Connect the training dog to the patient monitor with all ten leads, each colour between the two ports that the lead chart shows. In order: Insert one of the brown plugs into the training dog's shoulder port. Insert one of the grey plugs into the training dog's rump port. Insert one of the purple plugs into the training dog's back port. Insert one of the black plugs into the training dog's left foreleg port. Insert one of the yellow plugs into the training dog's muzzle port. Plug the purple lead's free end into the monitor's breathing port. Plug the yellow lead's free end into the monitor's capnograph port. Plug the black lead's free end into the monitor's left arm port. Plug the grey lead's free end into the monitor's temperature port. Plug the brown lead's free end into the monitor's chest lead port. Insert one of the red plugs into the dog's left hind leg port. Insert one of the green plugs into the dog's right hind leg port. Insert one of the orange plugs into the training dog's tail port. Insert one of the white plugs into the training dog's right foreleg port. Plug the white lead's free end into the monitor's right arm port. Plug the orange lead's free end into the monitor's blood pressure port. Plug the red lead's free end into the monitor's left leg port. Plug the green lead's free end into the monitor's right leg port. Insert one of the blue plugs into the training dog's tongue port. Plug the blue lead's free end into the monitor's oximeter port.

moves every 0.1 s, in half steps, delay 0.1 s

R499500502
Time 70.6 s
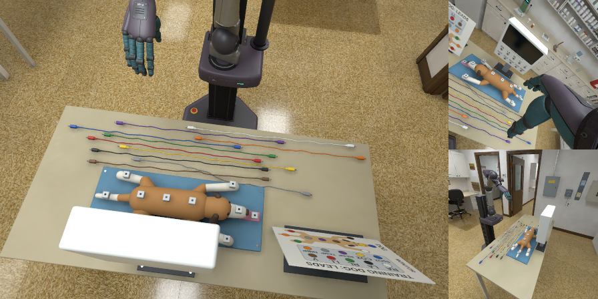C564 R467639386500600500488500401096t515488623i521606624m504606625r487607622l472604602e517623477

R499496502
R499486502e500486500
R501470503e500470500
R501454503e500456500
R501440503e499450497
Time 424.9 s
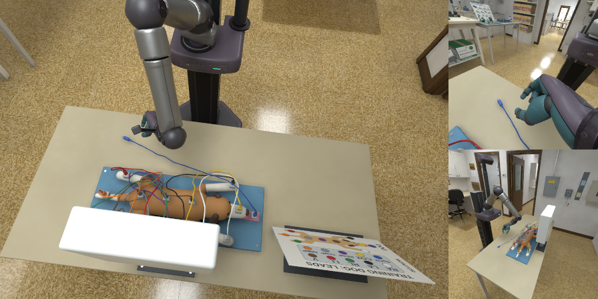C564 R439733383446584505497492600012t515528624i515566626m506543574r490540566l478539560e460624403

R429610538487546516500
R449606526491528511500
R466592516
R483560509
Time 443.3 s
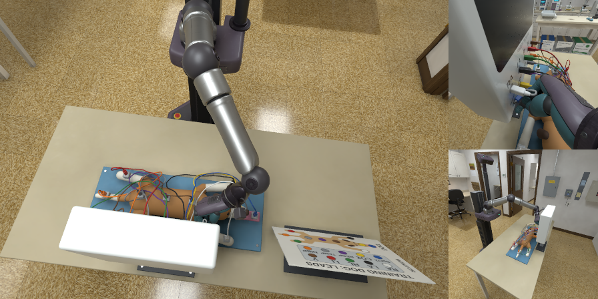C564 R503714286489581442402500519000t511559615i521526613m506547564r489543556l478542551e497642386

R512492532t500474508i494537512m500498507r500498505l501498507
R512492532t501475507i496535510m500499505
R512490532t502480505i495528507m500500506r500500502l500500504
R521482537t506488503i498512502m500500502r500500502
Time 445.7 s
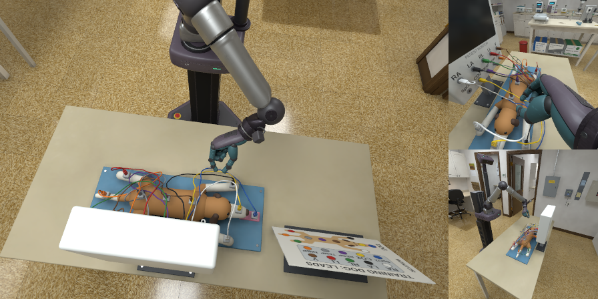C564 R511702334491582444401500516000t516536623i516558624m506544573r490540565l479539559e492609409

R433574580505494498500t501510497i502491497m500500497r500500497l501500497
R440582567505494498500
R456598542t499493502i498507502m500500502r500500502l500500502
R471606516i498510503r500500502l500500502
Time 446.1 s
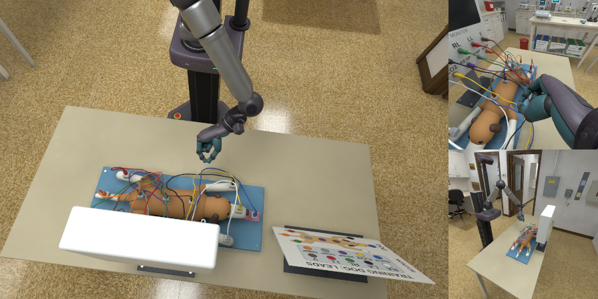C564 R501716345494583445401501512000t516540622i517554623m507543571r490540563l479539557e488609410

R485600498r500500502
R493584492m500500502r500500501l500500501
R497552494
Rr500500501
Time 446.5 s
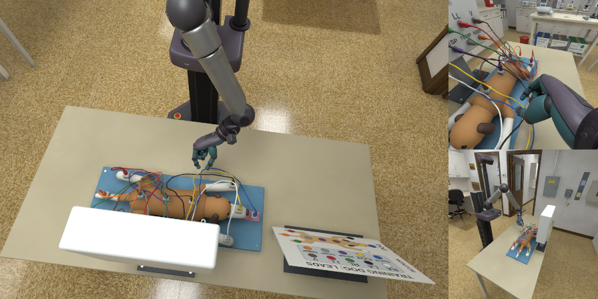C564 R499731345494584446401500512006t515532624i516562625m507543575r490540565l478539559e489617401

hold
hold
hold
R494504485
R490510469
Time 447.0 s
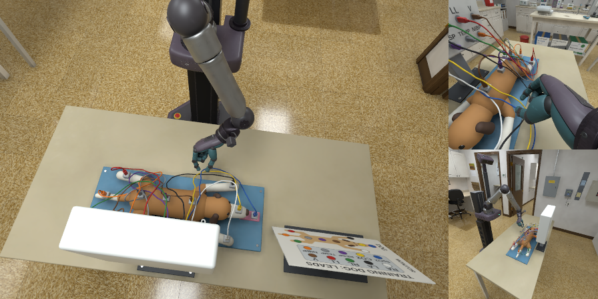C564 R499732344494584446401501512007t515531624i516563625m507543575r490540566l478539559e489618400

R488516459
R488520459
R492522468
R493524476
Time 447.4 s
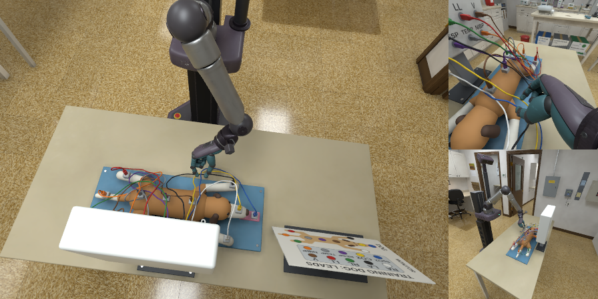C564 R498735338494584446401501512007t515531624i516563625m507543575r490540566l478539559e489623397

R495526481
R495526484
R497518489
hold
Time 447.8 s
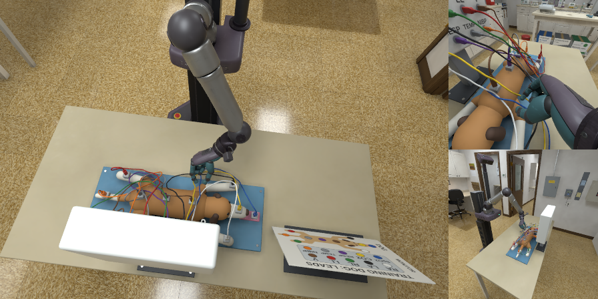C564 R497739334494584446401500512007t515531624i516563625m507543575r490540566l478539559e489627394

hold
hold
Rt500504500i500496500
hold
Ri500496500
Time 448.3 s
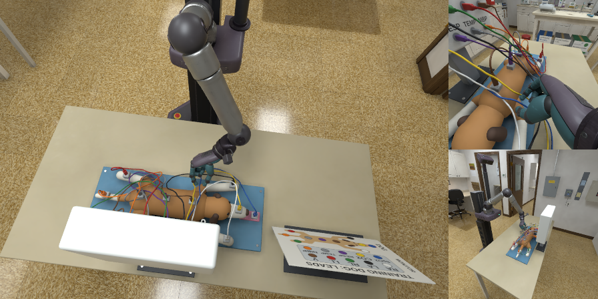C564 R497740333494584446401501512004t515533624i516561625m507543575r490540566l478539559e489627394

Rt500503500i501496500
Rt500503500i501496500
Rt500503500i501496500
Rt500503500i500496500
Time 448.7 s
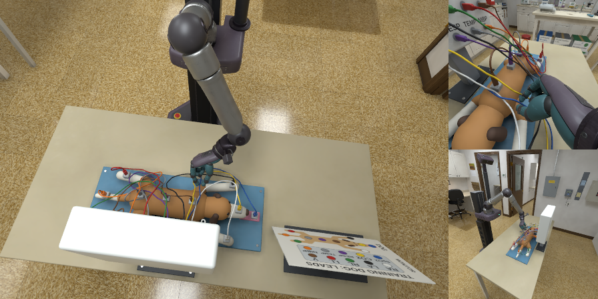C564 R497740333494584446401501512000t515537624i516556625m507543575r490540566l478539559e489627394

Rt500503500i500496500
Rt499504500i500495500
Rt500505500i501495499
Rt500506500i501494498
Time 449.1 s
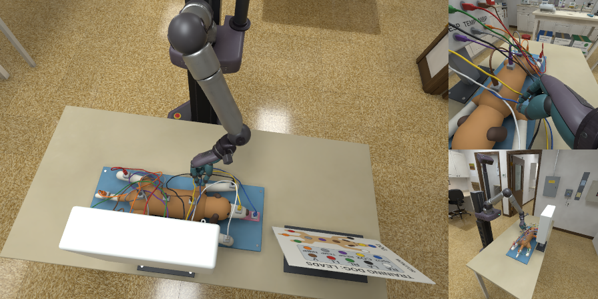C564 R497740333494584446401501512000t515539625i516553626m507543575r490540566l478539559e489627394

Rt500507499
Rt500509497i501494498m500500499
Rt501516495i502489496m500500497r500501498l501500498
Rt502522492i503484493r500500497
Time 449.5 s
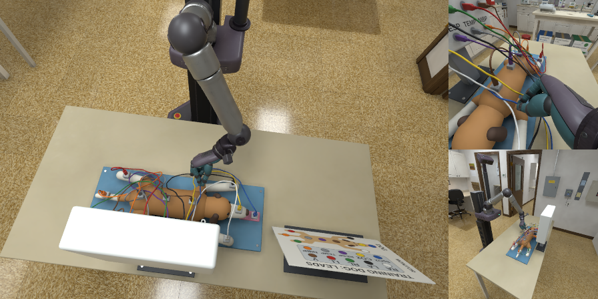C564 R497740333494584446401501512000t514539625i517548624m507543574r490540566l478539559e489627394

Rt503523492i503483492m500500497l501501497
Rm500500497r500500497
Rm500500497r500500497l501500498
Rm500500497r500500497l500500498
Rm500500497r500500497l500500498
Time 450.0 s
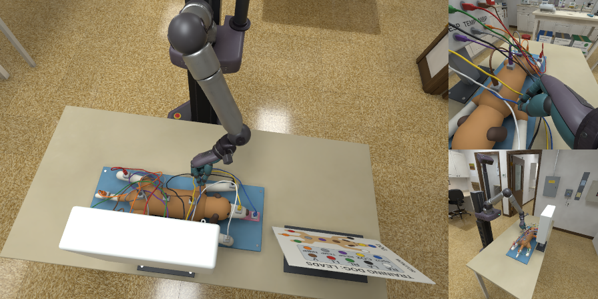C564 R497740333494584446401501512000t512540625i517548624m507544569r490540561l479540555e489627394

Rt505522492m500500497l500500498
Rm500500497r500501497l500501498
Rm500500497l500501498
hold
R500498504m500501498r500501499l500501499
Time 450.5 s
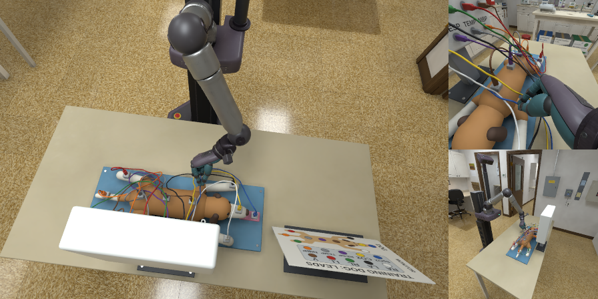C564 R497740333494584446401501512000t512540625i517548624m507544564r490541557l478541552e489627394

R501492514l500501499
R502484526m500501499r499501499
R502476533r499501499
R500476537
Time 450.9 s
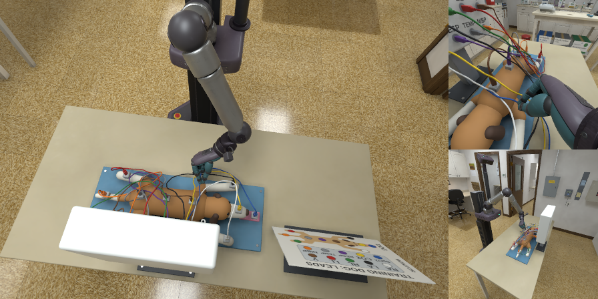C564 R498738336494584446401501512000t512540625i517548624m507545563r490542556l478542551e489625395

R501482528r500501499
hold
Rt503503499i499503501m500500502r500500502l501499502
Rm500499506r500498505l501498504
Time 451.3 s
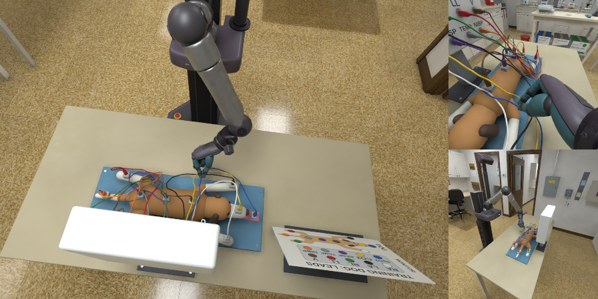C564 R498736340494584446401501512000t512540625i517549625m507545563r490543556l478542551e489622397

Rt503503499m500499508r500498507l501498506
Rt503506498i501497499
Ri501496498
Rt503507498i501495498
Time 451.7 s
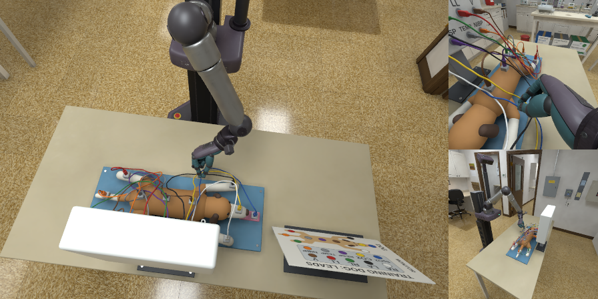C564 R498736340494584446401501512000t513541625i517551625m507544571r490541563l479540557e489622397

Rt502507498m500500499r500500499l500500499
Rt502506498i501496499
Rt502500499i500502500m500500501r500500501l500500501
Rt502492500i499509501m500500503r500500502
Rt501489499i498512500m500500504r500499503
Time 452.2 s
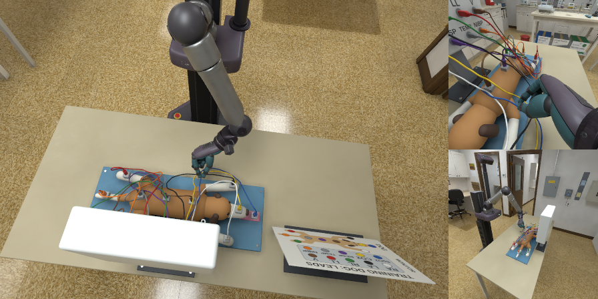C564 R498736340494584446401501512000t514539624i517554626m507544572r490541564l478540557e489622397

Rt501491500r500500502l500500502
Rt500495500r500500502
hold
hold
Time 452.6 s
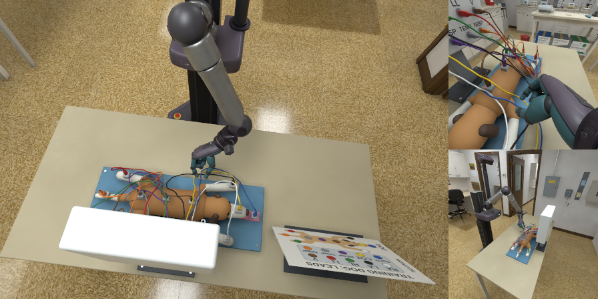C564 R498736340494584446401501512008t515530624i516563625m507544574r490540566l478540559e489622397

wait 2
R497500496
R496506486t500501500
R494512478
R493518476
R493522476
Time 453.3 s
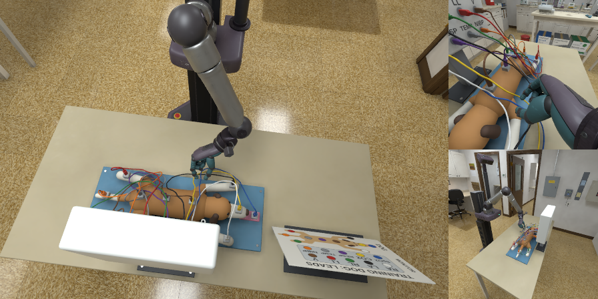C564 R498737337494584446401501512008t515531624i516563625m507544574r490540566l478540559e489624396

R494526478
R496524482
hold
Ri500499500
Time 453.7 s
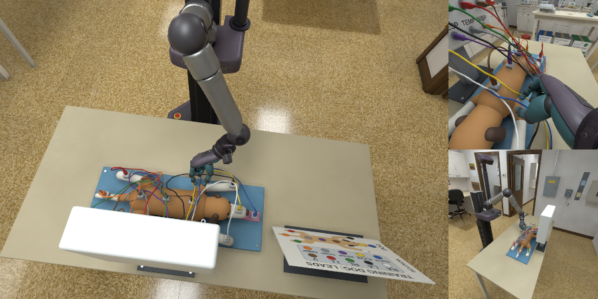C564 R497741333494584446401500512008t515531624i516563625m507544574r490540566l478540559e490628393

hold
hold
Rt500505500i500495500
hold
Rt500505500i500495500
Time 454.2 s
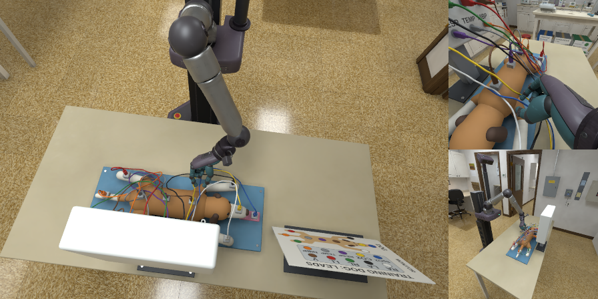C564 R497742333494584446401501512004t515533624i516560626m507544574r490540566l478540559e490628393

Rt500504500i501494500
Rt500504500i501495500
Rt500504500i501494500
Rt500504500i501494499
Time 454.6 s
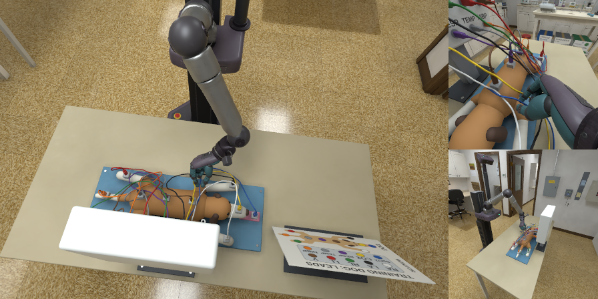C564 R497742333494584446401501512000t515538624i516554626m507544574r490540566l478540559e490628393

Rt500505500i501495499
R498494503t500506500i501494499
R499484506t500507499
R499474511t500504499i500496499
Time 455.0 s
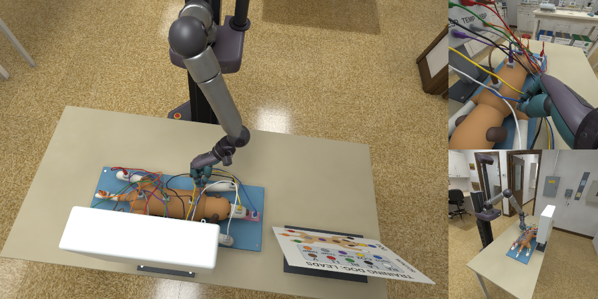C564 R497742333494584446401501512000t515540626i517552626m507544574r490540566l478540559e490628393

R499468513t501510496i501489497m500500498r500500498l501500499
R501464514t502516493i503483493m500500497r500500497l501500497
R501464514t502520492i503481492m500500497
R500468512m500500497r500500497
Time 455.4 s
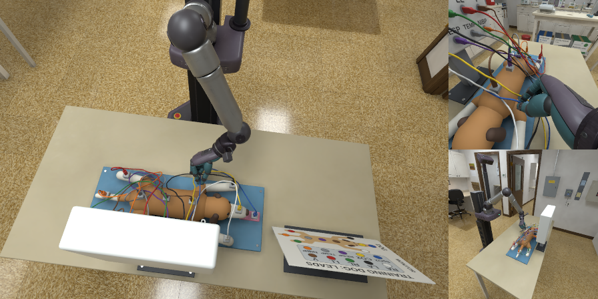C564 R497737335494584446401501512000t515541625i517551625m507544572r490540564l479540558e489623396

R498480508t502519492m500500497r500500497l501500498
Rm500500497l501500498
R498496503i501482492m500500497r500500497l500500498
Rm500500497l500500498
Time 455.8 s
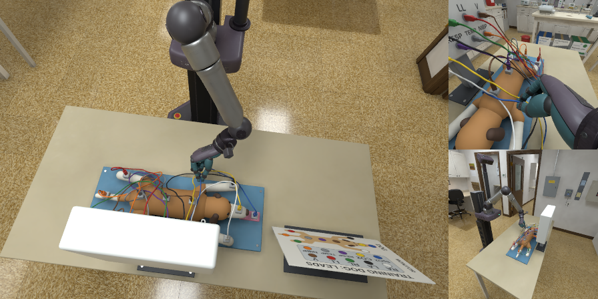C564 R497734336494584446401501512000t516541625i519550625m507544569r490540561l479540555e489622398

Rm500500497r500501497l500500498
Rm500500497r500501497l500501498
Rm500500497l500501498
Rm500501498r500501498
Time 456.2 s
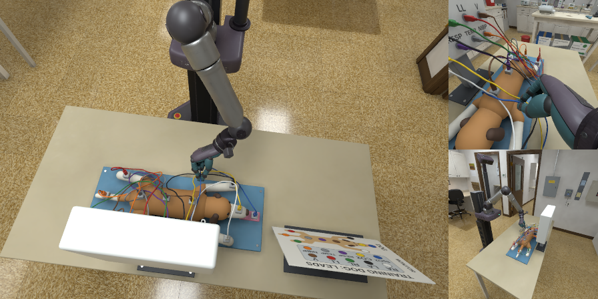C564 R497733336494584446401501512000t515541625i517550625m507544565r490541558l479540552e489622398

R498488508500502500500m500501498l500501499
R500470516500506500500r500501499
R502454522500508500500r499502499
R503444527500510500500
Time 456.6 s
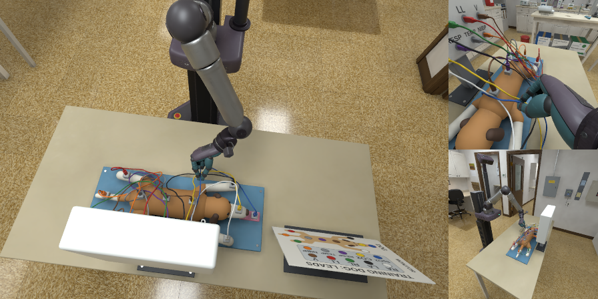C564 R497731337493584446401500514000t515541625i517550625m507545562r490542556l478541551e489619400

R502444529500512500500
R501444530500516500500
R501452530500520500500
R501460530500522500500
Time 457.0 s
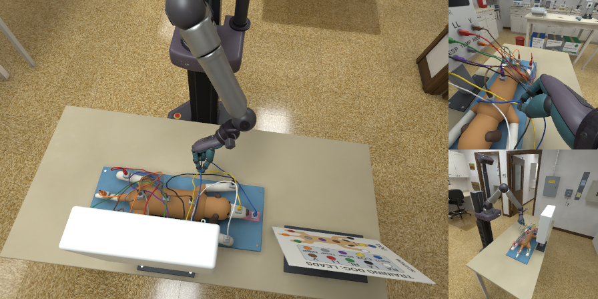C564 R498722342489584447402500521000t515541625i517550625m507545562r490543556l478542551e489613405

R501468530500524500500
R500472530500524500500
R500474530500526500500
R498476529500526500500
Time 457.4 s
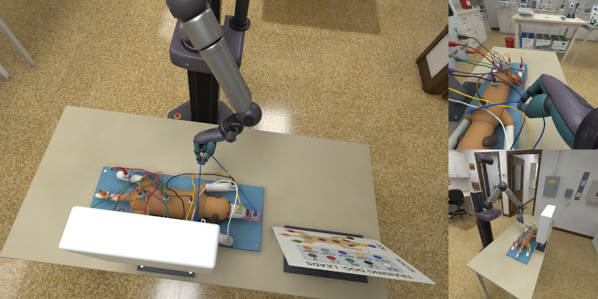C564 R498717346482584449406500534000t515541625i517550625m507545562r490543556l478542551e489611407

R501476528500526500500
R499476527500524500500
R499476527502524501500
R498478529502524501500
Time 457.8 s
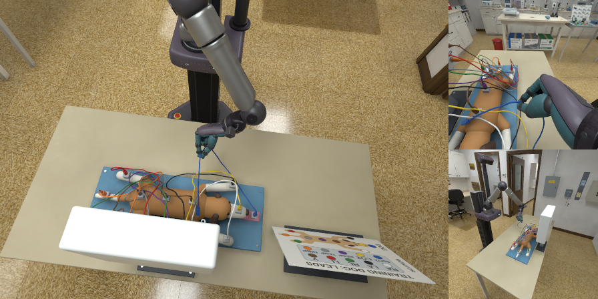C564 R498713351475584452412500547000t515541625i517550625m507545562r490543556l478542551e490610408

R498478529500526500500
R498482529500526500500
R496484528500526500500
R494488527501524498500
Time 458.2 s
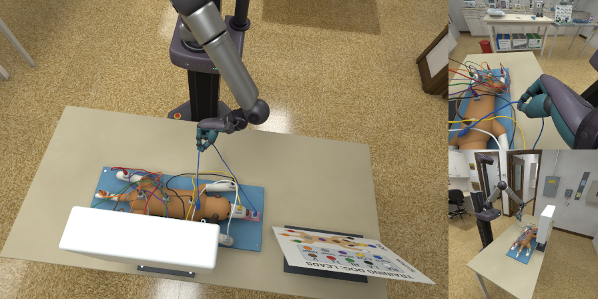C564 R498710355468584456420500559000t515541625i517550625m507545562r490543556l478542551e491610408

R493490526501524498500
R493490526501524498500
R493492526501526498500
R493492526502526497500
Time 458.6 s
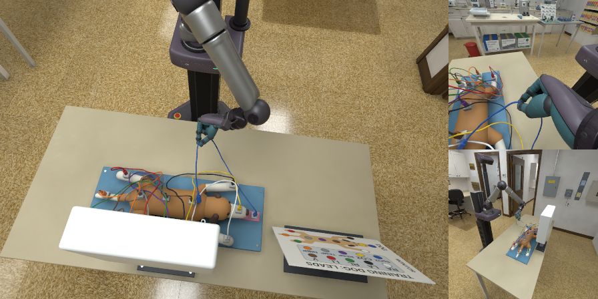C564 R497708360462585462430500571000t514541625i517550625m507545562r490543556l478542551e490609409

R491492525504526497500
R491492525504524497500
R493492526501524498500
R493494526501524498500
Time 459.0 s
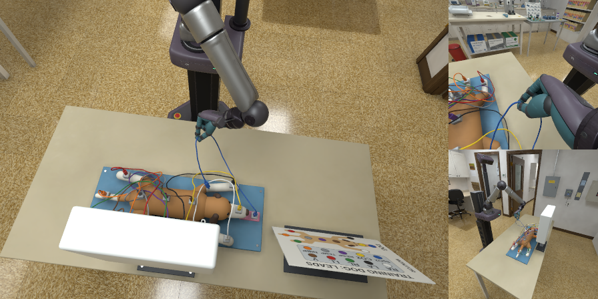C564 R495707364459586469440500580000t514541625i517550625m507545562r490543556l478542551e489609409

R493494526501526498500
R491492525501526498500
R491492525501524498500
R491492525501524498500
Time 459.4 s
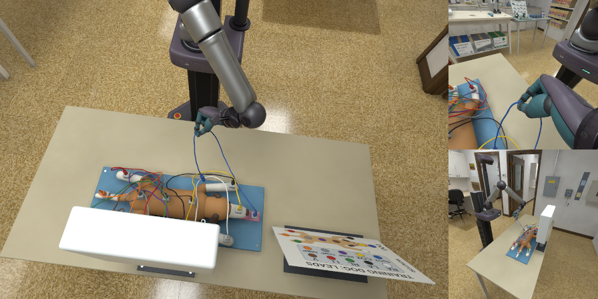C564 R494706368455586475452500588000t514541625i517550625m507545562r490543556l478541551e488609409

R494494519501518498500
hold
hold
R498498503
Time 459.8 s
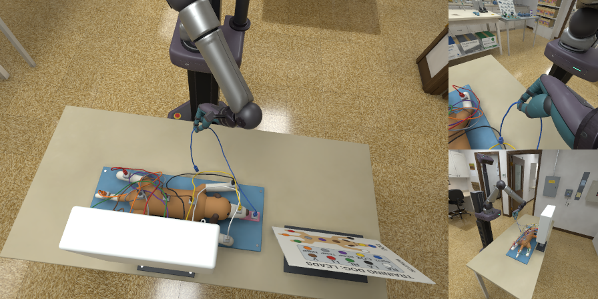C564 R494705371454587480460500592000t514541624i517550625m507545562r490543556l478542551e487608410

R498498503
hold
hold
hold
